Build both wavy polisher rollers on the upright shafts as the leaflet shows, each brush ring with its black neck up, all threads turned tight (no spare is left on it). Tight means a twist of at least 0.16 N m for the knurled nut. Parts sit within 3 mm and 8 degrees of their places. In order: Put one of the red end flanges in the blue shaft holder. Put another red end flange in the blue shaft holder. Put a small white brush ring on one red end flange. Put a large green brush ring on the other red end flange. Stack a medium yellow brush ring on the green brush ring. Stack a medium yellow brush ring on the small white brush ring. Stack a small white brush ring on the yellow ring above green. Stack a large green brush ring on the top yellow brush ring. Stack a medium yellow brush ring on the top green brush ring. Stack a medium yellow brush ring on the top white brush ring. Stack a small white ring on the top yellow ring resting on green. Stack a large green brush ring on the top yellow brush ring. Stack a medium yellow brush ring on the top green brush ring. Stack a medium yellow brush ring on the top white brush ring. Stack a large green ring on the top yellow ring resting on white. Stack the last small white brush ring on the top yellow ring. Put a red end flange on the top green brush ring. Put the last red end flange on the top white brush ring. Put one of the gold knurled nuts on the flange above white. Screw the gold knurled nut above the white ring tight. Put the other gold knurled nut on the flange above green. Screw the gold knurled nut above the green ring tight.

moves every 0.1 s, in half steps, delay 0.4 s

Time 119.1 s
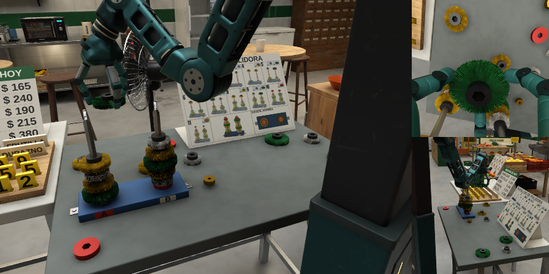C525 R436554434500600501599500514076t500451652i539523652m461523652e498535407

hold
hold
hold
R500498480
R502498459500502500500
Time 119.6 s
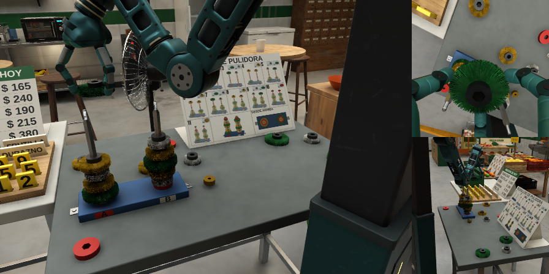C525 R434543422500600501595500532076t500451652i539523652m461523652e492533406

R502500442500504500500
R502500434500504500500
R502500432500504500500
R503504436500506500500
R502516452
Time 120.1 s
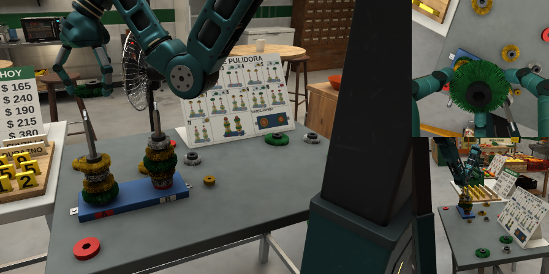C525 R434543420500600500595500531076t500451652i539523652m461523652e492533404

R501528467
R501536484
R501538494
R500540500
R500544500
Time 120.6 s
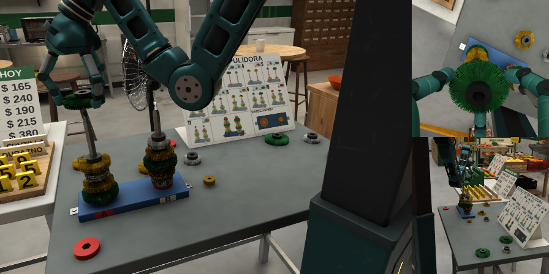C525 R435544402500600501596500527076t500451652i539523652m461523652e494536395

R500560500
R500572500
R500566500
R501548502498502501500
R500524500
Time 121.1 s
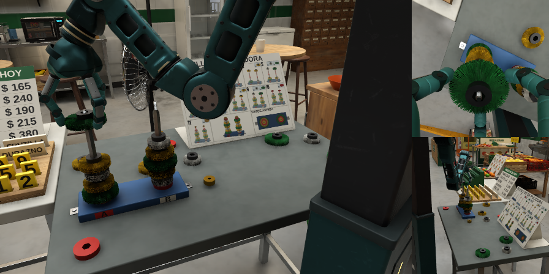C525 R435555400500600500596500527076t500451652i539523652m461523652e501540393

R500508500500500500500
hold
hold
Rt500513498i483491496m517491496
R500496500t500504499i494497499m506497499
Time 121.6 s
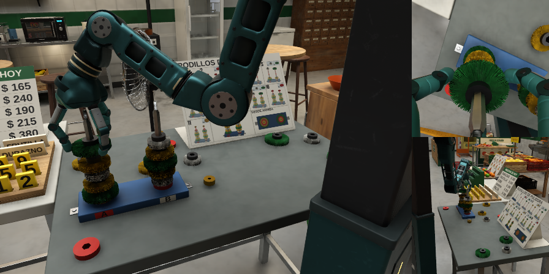C525 R435569400500600499597500526076t500451652i539523652m461523652e509542391

Rt500499500i501500500m499500500
Rt500499500i501501500m499501500
Rt500498500i501501500m499501500
R500496500t500498500i502501500m498501500
R502478499t500495500i506504500m494504500
R500456500t500491500i510506500m489506500
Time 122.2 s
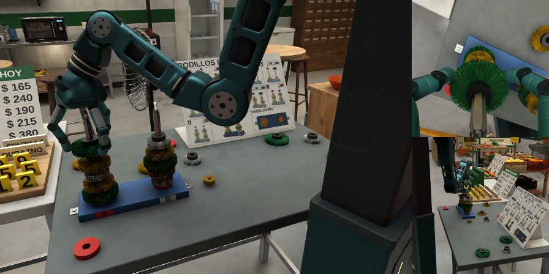C525 R435569400500600500596500527080t500449652i540523652m459523652e509542391

R500428500t500494500m491505500
R499410506
R494420539500494500500
R487448574500488500500
R476492592499494498500
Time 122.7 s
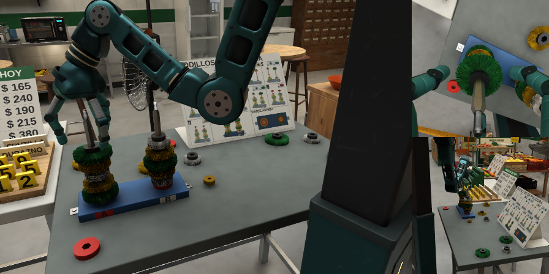C525 R435563400500600500596500527096t500442652i548528653m452528652e507541391

R465528595499504498500
R456552586500512500500
R451566578503520500500
R446574569503524500500
R444578563501524502500
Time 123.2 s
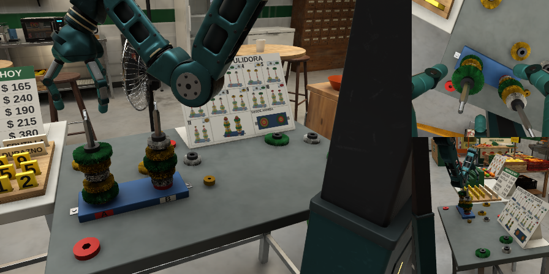C525 R431550415500600499595500531102t500441652i551530652m449530652e495536400

R446582562501522502500
R445582560502520503500
R447578556502518503500
R450572551502516503500
R463558537502512503500
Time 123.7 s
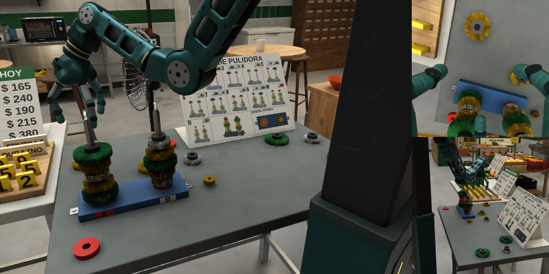C525 R418568434501600499599499513102t500441652i551530652m448530652e490532407

R475540523502508503500
R485520511
R495506504
hold
hold
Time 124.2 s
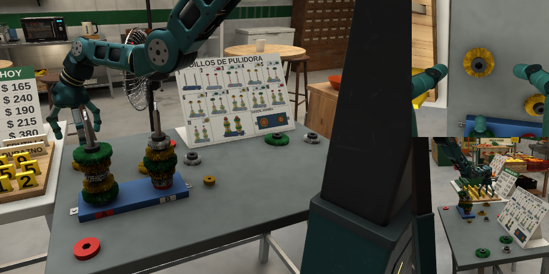C525 R406586447501600499600499499102t500441652i551530652m448530652e481522415

R500502500
R500512500e497510500
R500526500e497526500
R500540500e497538500
R500546500e497540500
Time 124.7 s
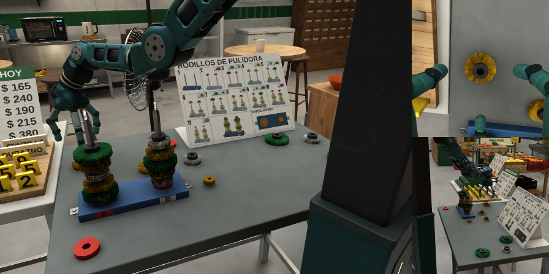C525 R404588448499600500600501498102t500441652i551530652m448530652e479520416

R500544500e497538500
R500534500e499538498
R500518500e499530498
hold
hold
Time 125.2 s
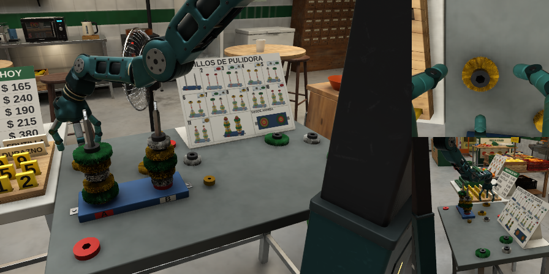C525 R404597448500600500600500498102t500441652i551530652m448530652e479527416

hold
hold
R500518500t500503500i498499500m502499500
R500536500t500508500i493496500m507496500
R500538500t500513500i489494500m511494500
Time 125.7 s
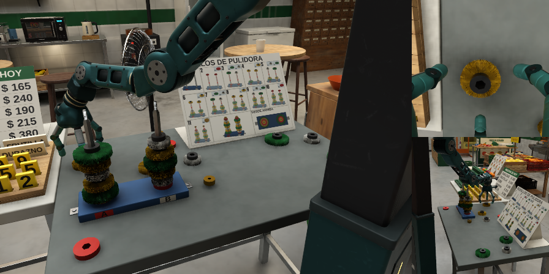C525 R404600448500600500600500498102t500441652i551530652m448530652e479533416

R499528498i489494500m511494500
R500514500t500510500i490494500m511494500
Rt500511500i490494500m510494500
R500500500t500511500i490494500m510494500
R500498500t500512500i490494500m510494500
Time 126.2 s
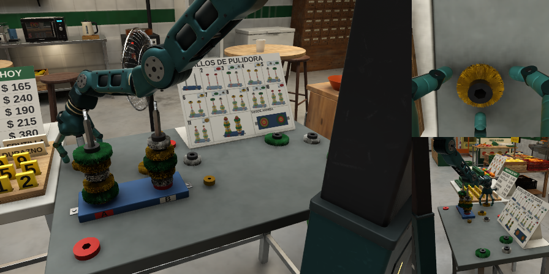C525 R404607448500600500600500498084t500450652i544525652m456526652e478531416

R500484500t500504498i494496498m507496498
R500472500t500510496i485492495m515492495
R500466500t500516494i478488491m522488491
R500468500i479488492m521488492
R502480499
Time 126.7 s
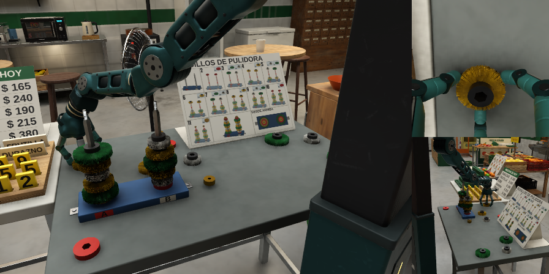C525 R404607448500600500600500498063t500461653i535520653m465520653e477530417

hold
hold
R498500501
hold
R500498500
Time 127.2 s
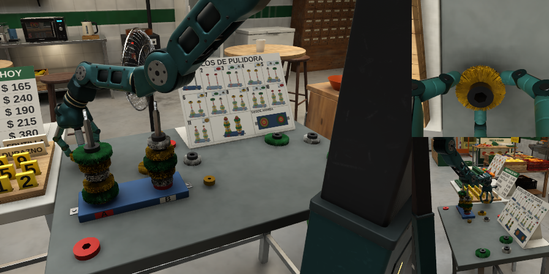C525 R404601448499600500600501498062t500461652i534520652m466520652e479533415

R500488500e498490501
R500474500e498472501
R500458500e498458501
R502452499e500454500
R502456499e500454500
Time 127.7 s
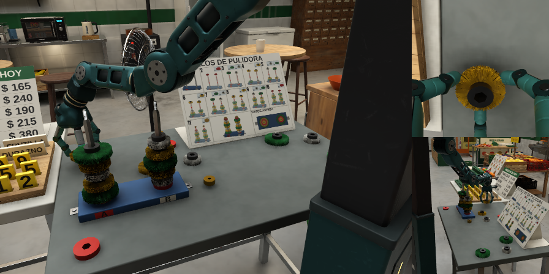C525 R404600448500600500600500498062t500461652i534520652m466520652e479533415

R502466499e498462501
R500482500
hold
hold
hold
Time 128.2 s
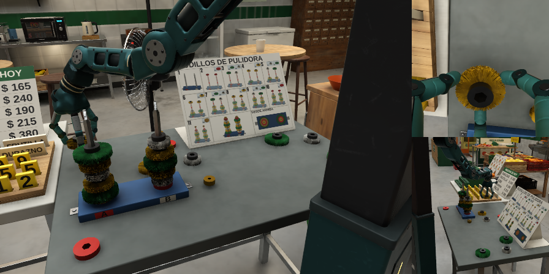C525 R404590448499600500600501498062t500461652i534520652m466520652e479523415

hold
R507486492
R513468483500498500500
R520450470500496500500
R526436461500496497500
R531426455500496497500
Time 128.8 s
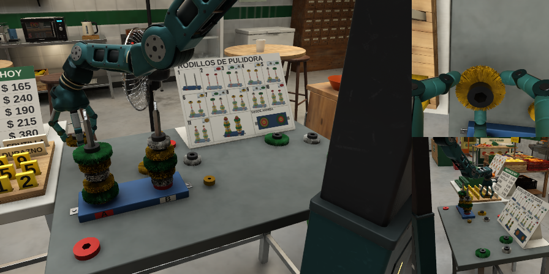C525 R404588448500600500600500498062t500461652i534520652m466520652e479520415

R533420451499494498500
R533420451499494498500
R535420452499494498500
R533418451499494498500
R533420451499494498500
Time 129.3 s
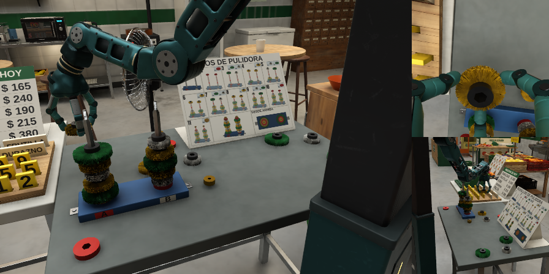C525 R410574440500600501600500501062t500461652i534520652m466520652e485528410

R530426456499496498500
R528432460499496498500
R520448470499496498500
R513464481
R506482491498498497500
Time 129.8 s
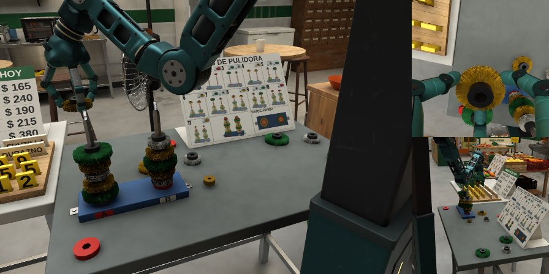C525 R419553427499600501600501506062t500461652i534520652m466520652e488531405

hold
hold
B499500500
B491500500
B476500500
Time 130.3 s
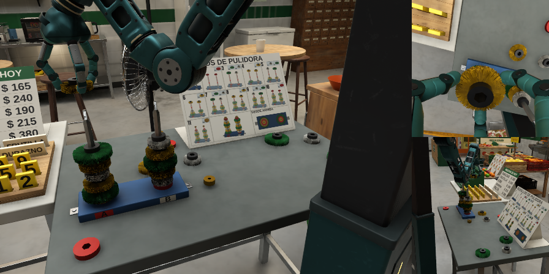C525 R424541420500600500600500509062t500461652i534520652m466520652e485529404

B461500500
B451500500
R511492487 B448500501
B453500501
B465500500
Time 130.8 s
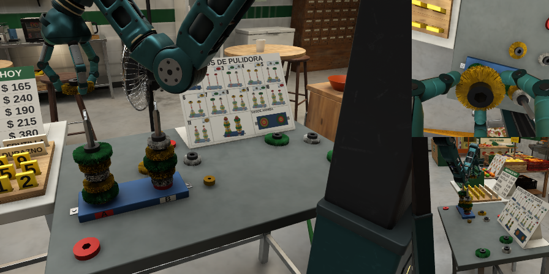C525 R426541418501600499600499509062t500461652i534520652m466520652e488529401

R490506510500500500500 B481500500
hold
R491506511
hold
hold
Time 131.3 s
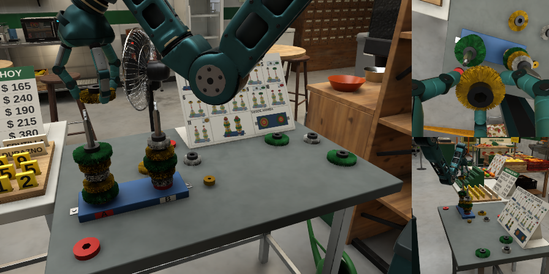C525 R445540397500600500600500509062t500461652i534520652m466520652e504529383

hold
R489496498
R466502505
R453512510
R454522511
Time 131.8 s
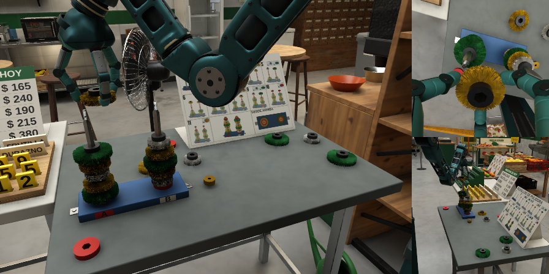C525 R444541398500600500600500509062t500461652i534520652m466520652e506529382

R472528506
R493532500
R503534498
R503534498
R500538500
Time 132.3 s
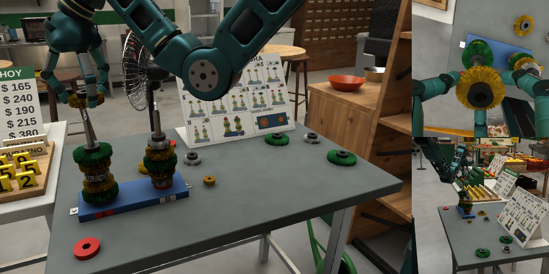C525 R436543399500600500600500509062t500461652i534520652m466520652e502526382

R498542501
R500552500
R502562499
R502554499
R502538499
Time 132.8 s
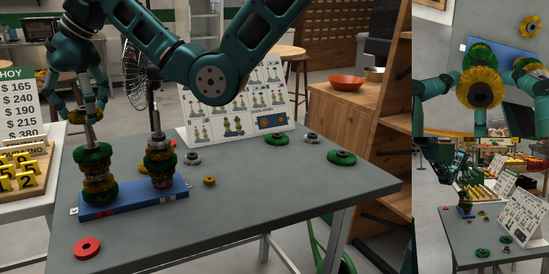C525 R435552399500600500600500509062t500461652i534520652m466520652e505529381

R502522499
hold
hold
hold
hold
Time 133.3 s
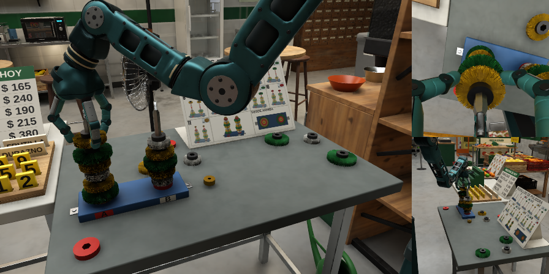C525 R435565399500600500600500509062t500461652i534520652m466520652e510532379

R502498499t500511497i485490495m515490495
R502496499t500504499i495497499m505497499
Rt500499500i501500500m499500500
Rt500499500m499501500
Rt500498500i501501500m499501500
R502496499t500498500i502501500m498501500
R502480499t500495500i505503500m495503500
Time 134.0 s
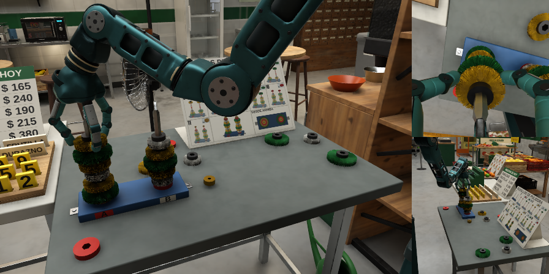C525 R435566399500600500600500509063t500460652i535520652m466520652e510533379

R500460500t500488500i510506500m490506500
R498434501t500483500i513508500m486508500
R501420509500498500500t500487500i511506500
R508430541500494500500i507504500
R514458574499490498500t500499500m497502500
R520496592499486498500
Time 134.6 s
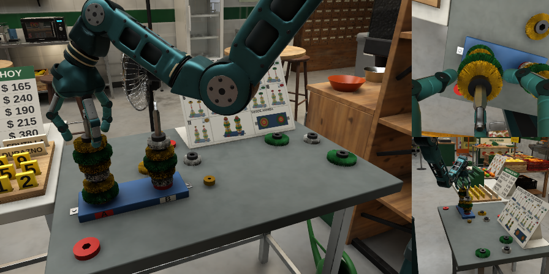C525 R435562399500600500600500510076t500453652i540523652m460523652e509532380

R522526595499482498500
R521550591500482500500
R522562581501482502500
R525572568500482500500
R526578563500484500500
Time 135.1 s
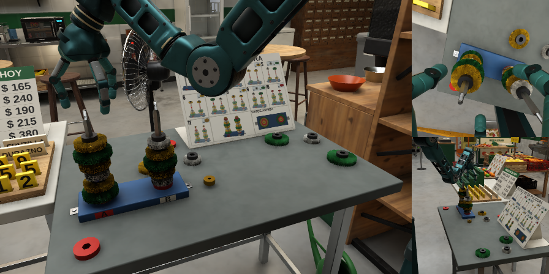C525 R437549412500600500599500517101t500441652i551529653m449529652e504526389

R527584554501486502500
R530590548501488502500
R531594536
R533594525500496500500
R534590513502500499500
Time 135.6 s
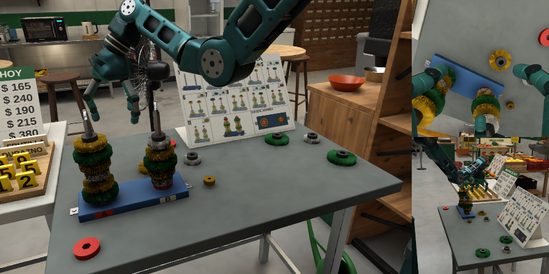C525 R444566433500600499594500533101t500441652i551530653m449529652e509525399

R532582504503504500500
R525562497501504502500
R517540493501504502500
R509520496
hold
